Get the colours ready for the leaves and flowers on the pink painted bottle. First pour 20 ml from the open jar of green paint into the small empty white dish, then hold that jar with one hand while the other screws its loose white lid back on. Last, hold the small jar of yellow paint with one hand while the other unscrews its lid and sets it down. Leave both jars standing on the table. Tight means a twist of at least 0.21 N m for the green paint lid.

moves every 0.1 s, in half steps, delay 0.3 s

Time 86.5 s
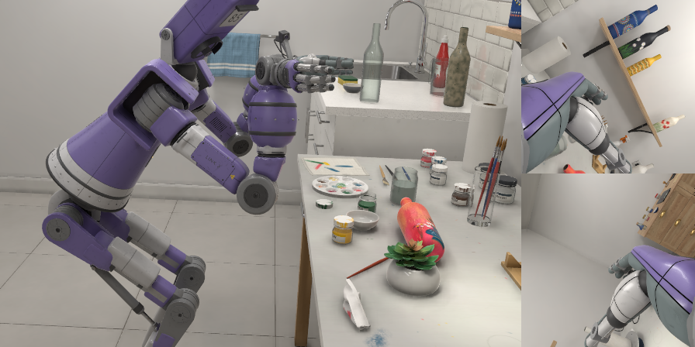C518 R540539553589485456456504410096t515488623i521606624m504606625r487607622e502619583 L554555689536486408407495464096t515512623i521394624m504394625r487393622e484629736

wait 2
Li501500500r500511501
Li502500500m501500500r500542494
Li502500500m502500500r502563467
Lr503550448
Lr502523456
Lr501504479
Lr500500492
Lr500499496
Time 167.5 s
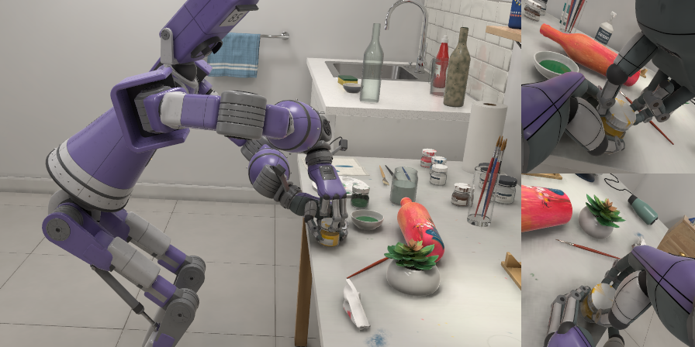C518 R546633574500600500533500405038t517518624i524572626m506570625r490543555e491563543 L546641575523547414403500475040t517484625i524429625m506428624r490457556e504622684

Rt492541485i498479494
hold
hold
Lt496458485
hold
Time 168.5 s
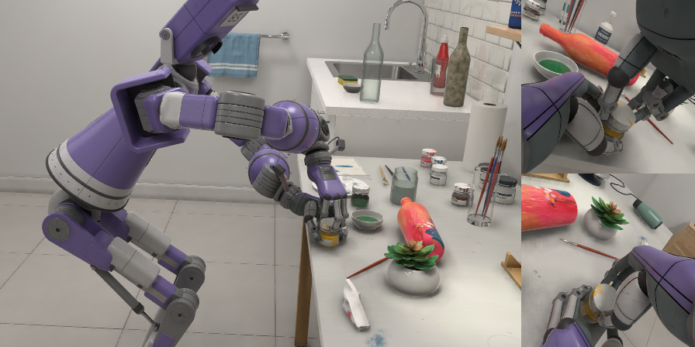C518 R546633574500600500537500407037t505519623i525570625m507572626r490543555e490563542 L546641575522546414403500475041t513484624i524429625m507427624r490457556e504622684

Rt516539488e496496498
hold
Rt515540487m497478492
R499502498t516541486 Lt504459486m499521493
hold
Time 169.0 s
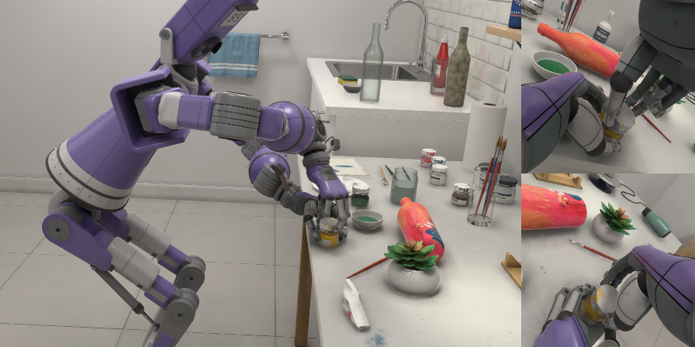C518 R546633574500600500546500411037t503519623i525569625m509572626r490543555e489563541 L546641575521546414403500476041t511483624i524429625m507427625r490457556e504621684

hold
Rt512542485i496481494
Lt505459486
Rt507529493i498487497m499487496
Rt499507499i500497499m500497499
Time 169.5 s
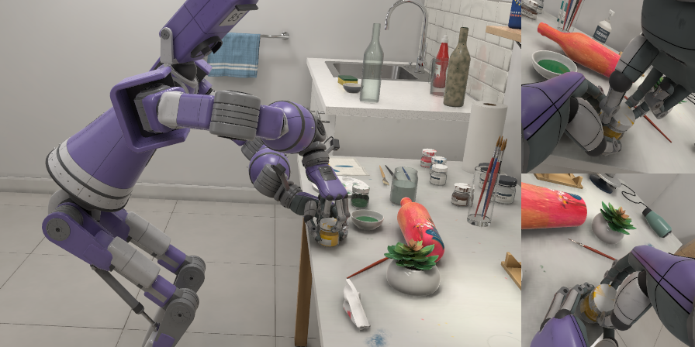C518 R546633574500600500546500411038t510517624i525570625m508571626r490543555e488563541 L546641575521546414403500477041t512483624i524429625m507427625r490457556e504621685

Rt497500500i501500500m500501500
Rt497499500i501501500m500502500
Rt498500499i500502500m500503500 Lt504462488i498517495m499519494
R500500500t499500499i500503500m501503500 Lt504459486i497519495m499521493
Rt500497499i500506500m500507500r500499502
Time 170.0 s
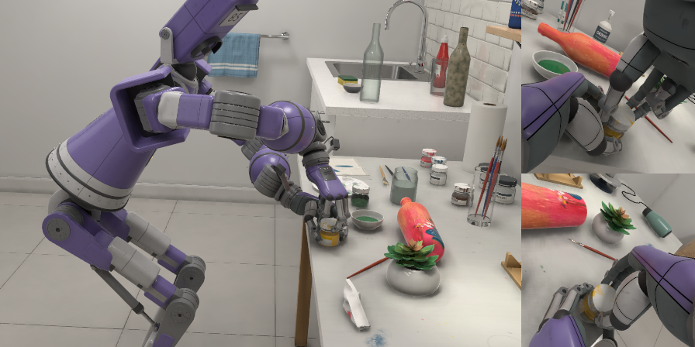C518 R546633574500600500546500411042t512514624i525571625m507571626r490543555e488563541 L546641575521546414403500476041t514483624i524429625m507427625r490457556e504621685

Rt502493500i500511500m500511500r500499505 Lt503467491i498514496m499517495
Rt503493500i499511500m499510499r500499506 Lt504465489i498516495m499518494
Rt503496501i499507500r500499505 Lt504469491i498514496m499516495
Rt502500501m499502500r500499505 Lt503470492i498513497
Rr500498504 Lt503469492i498514497
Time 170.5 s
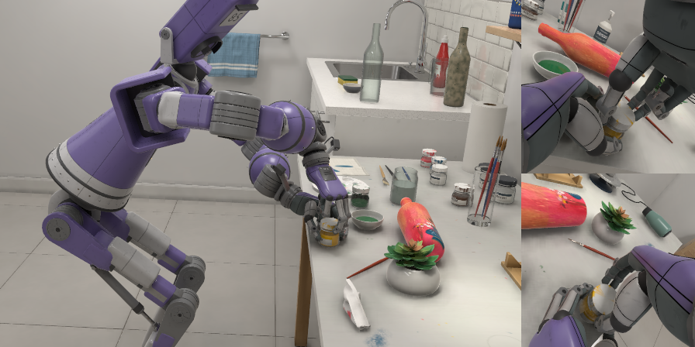C518 R546633574500600500546500411057t512509624i525581625m507582626r490542559e489563541 L546641575521546414403500476041t514484624i524429625m506427625r490457556e504621685

Rr500499503 Lt503465490i498516496m500518494
Lt504461487i497518495m500520493
Lt504459485i497520494m500521492
Lt504459486
Lt504463489i498517495m499519494
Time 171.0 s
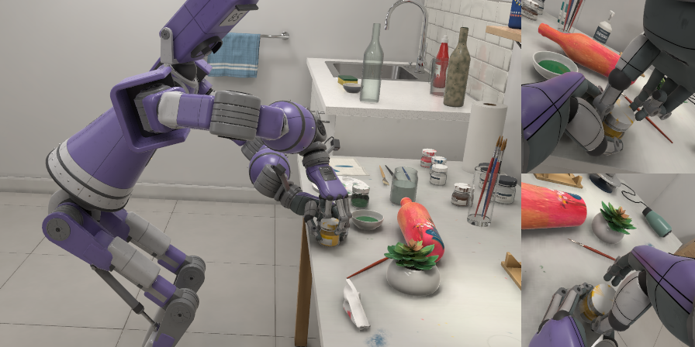C518 R546633574500600500546500411062t515508625i524585625m506585625r490540565e488563541 L546641575521546414403500476041t515483624i524429625m506427625r490457556e504621685

R500500500500508500500 Lt503470493i498514497m499515496
R500500500500532500500 Lt503470492
R500500503500556500500e537500532
R501500504500568500500
R501498504500570500500
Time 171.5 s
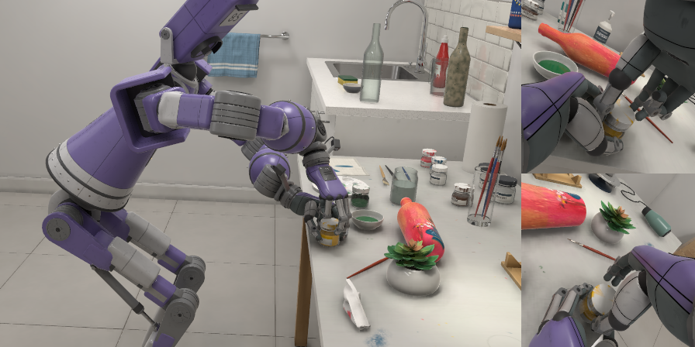C518 R546633574500600500541500409062t515508625i524585625m506585626r490540566e490563542 L546641575521546414403500476041t515484624i524428625m506427625r490457556e504621685

R500498503500568500500e534504535
R500498503500560500500e526492531
R501498502498532501500 Lt502469492i497515496m500516495
Lt502467491i497516496m500517494
R499502498500500500500 Lt502470492i498514496m500516495
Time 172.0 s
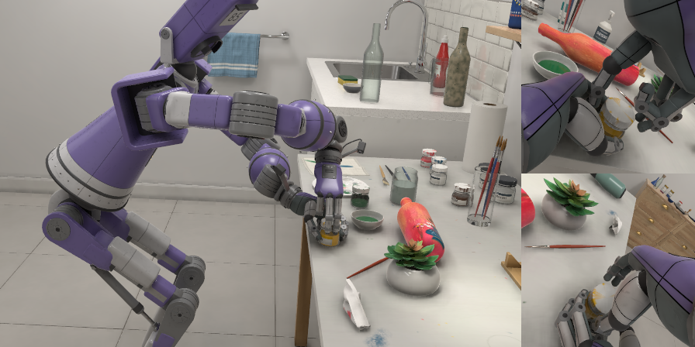C518 R546633575500600500481500402062t515508625i524585625m506585626r490540566e500564552 L546641575521546414403500476041t516483624i524428626m506426625r490457556e504621685

hold
hold
hold
Rt500503500i500496500m500496500
Rt500504500i500495500m500495500
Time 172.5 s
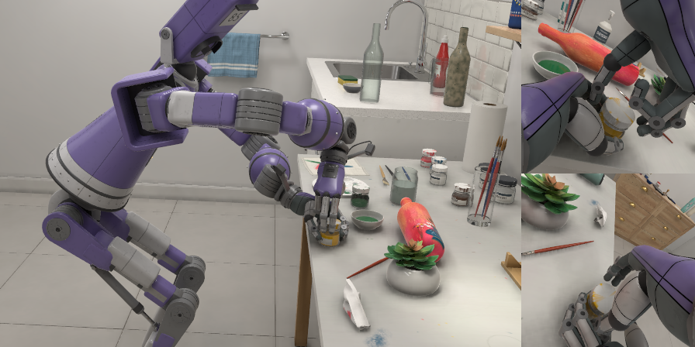C518 R546633575500600500472500404062t515508625i524585625m506585626r490540566e500563552 L546641575521546414403500476041t516484624i524428625m507427625r490457556e504621685

Ri500495500m500495500
Rt500504500i500495500m500495500
Rt500504500i500495500m500495500
Ri500495500m500495500
Rt500504500i500495500m500495500
